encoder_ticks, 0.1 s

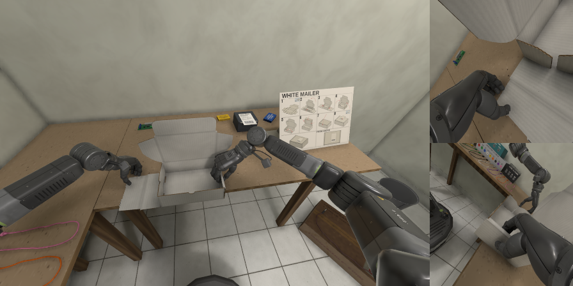R joints 60 39 -60 85 107 -71 -66, 469 -108 826, -3 19 -98, -14 97 19, 3, tips 16 38 123, 21 57 124, 6 55 123, -10 43 56, -22 42 51. L joints 66 50 -70 88 66 -59 13, 552 253 798, -12 7 -99, -90 42 14, 37, tips 15 -21 125, 21 -74 125, 4 -72 125, -12 -73 122, -28 -75 109. Torso joints 254. Base. Head -10 38. Camera 114 -15 1350, 73 -13 -67, -17 -99 1
2727,2493,1364,3015,3261,1238,1291,3,16,38,123,21,57,124,6,55,123,-10,43,56,-22,42,51,2794,2613,1251,3054,2794,1382,2191,37,15,-21,125,21,-74,125,4,-72,125,-12,-73,122,-28,-75,109,254,0,0,2048,1937,2478

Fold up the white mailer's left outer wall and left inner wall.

2724,2491,1366,3010,3265,1239,1284,0,14,65,110,20,40,116,5,45,117,-10,43,56,-22,42,51,2794,2632,1235,3082,2788,1380,2227,36,15,-21,125,20,-71,125,4,-72,125,-12,-73,122,-28,-75,109,254,0,0,2048,1938,2478
